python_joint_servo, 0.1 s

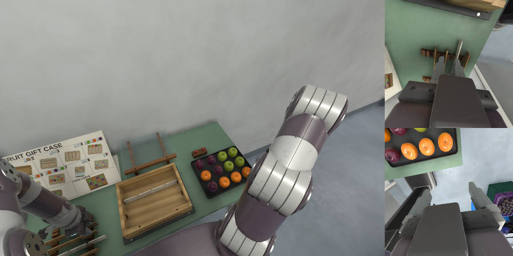R joints 60 23 27 104 0 27 -60, 239 -499 208, 0 0 -100, 0 -100 0, 94. L joints 17 33 37 104 4 7 -111, 358 279 101, 0 -1 -100, -100 0 0, 24. Torso joints 811. Base. Camera 16 -33 888, 63 -28 -72, -40 -92 0
right.servo_j([1.050, 0.396, 0.463, 1.812, 0.001, 0.473, -1.052])
right.gripper.move(0.094)
left.servo_j([0.303, 0.571, 0.646, 1.813, 0.073, 0.114, -1.945])
left.gripper.move(0.024)
torso.move(0.811)
base.move(0.000, 0.000, 0.000)

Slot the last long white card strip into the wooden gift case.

right.servo_j([1.049, 0.396, 0.463, 1.812, -0.001, 0.472, -1.049])
left.servo_j([0.474, 0.594, 0.634, 1.798, -0.006, 0.117, -2.036])
